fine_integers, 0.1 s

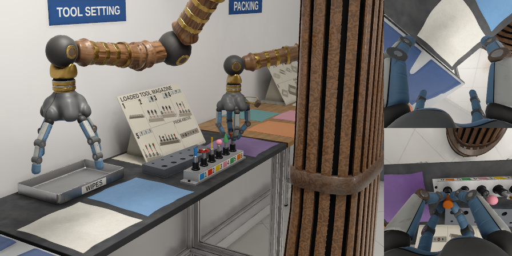R 408 -287 105, 0 0 -100, 73 69 0, 19, tips 0 -19 178, 19 0 178, 0 19 178, -20 0 178. L 438 568 232, 0 0 -100, 0 -100 0, 195, tips 0 110 179, 110 0 179, 0 -110 179, -110 0 179. Base. Camera -584 1523 648, 53 -81 -24, -84 -55 0
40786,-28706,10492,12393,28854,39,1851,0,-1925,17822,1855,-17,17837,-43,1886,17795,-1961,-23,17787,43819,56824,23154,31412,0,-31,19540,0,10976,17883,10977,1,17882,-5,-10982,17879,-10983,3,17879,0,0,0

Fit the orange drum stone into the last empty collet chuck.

40786,-28720,10420,12394,28856,33,2071,0,-2012,17815,1985,-26,17858,-45,2058,17814,-2094,-30,17809,43827,56812,23151,31407,0,-18,19540,0,10976,17883,10977,1,17882,-5,-10982,17879,-10983,3,17879,0,1,3
